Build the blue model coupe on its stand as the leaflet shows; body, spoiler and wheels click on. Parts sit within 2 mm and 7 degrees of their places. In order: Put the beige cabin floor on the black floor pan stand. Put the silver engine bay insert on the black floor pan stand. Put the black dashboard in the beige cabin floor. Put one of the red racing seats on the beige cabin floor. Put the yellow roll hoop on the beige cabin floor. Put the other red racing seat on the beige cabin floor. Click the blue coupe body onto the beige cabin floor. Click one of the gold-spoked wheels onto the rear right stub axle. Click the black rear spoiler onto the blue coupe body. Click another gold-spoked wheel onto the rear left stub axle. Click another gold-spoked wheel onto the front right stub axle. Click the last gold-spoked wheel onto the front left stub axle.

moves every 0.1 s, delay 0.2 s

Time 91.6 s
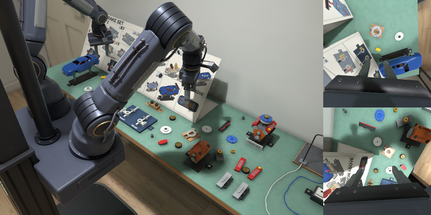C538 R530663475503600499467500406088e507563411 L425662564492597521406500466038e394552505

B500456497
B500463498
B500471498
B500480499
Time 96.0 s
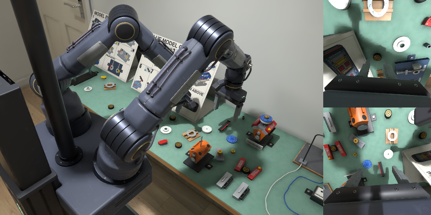C538 R565674461493600495440500580088e531570412 L514693486487597522414500449038e471578456

R501503504500519500500
R502503504500520500500
R502502504500520500500
R502502503500519501500
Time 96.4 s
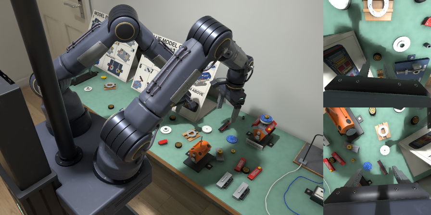C538 R566675463491600497465500594088e531572414 L514692486487597522414500449038e471578456

R501503504501519501500
R501503504501519500500
R501502504500519500500
R501502504500519500500
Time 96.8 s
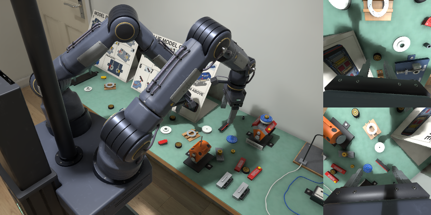C538 R567677464489599500494500600088e531573416 L514692486487597522414500449038e471578456

R502502504500519500500
R502503503500520500500
R502503504500519501500
R502503504500519501500
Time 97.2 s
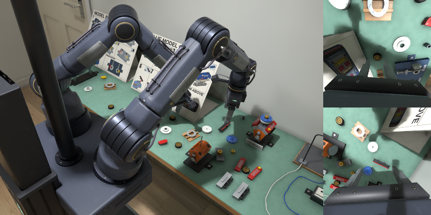C538 R568678466490599503519499598088e531574418 L514692486487597522414500449038e471578456

R502502504500520500500
R501503504500520500500
R500511504501517500500
R500520505501515500500
